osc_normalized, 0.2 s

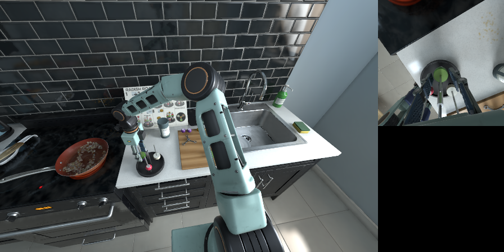R 466 316 83, 0 0 -100, 98 -22 0, 51. Base. Camera 3 123 670, 74 -11 -67, -14 -99 0

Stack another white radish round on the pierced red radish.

[0.000, 0.000, 0.087, 0.000, 0.000, 0.000, 0.27, 0.000, 0.000, 0.000]
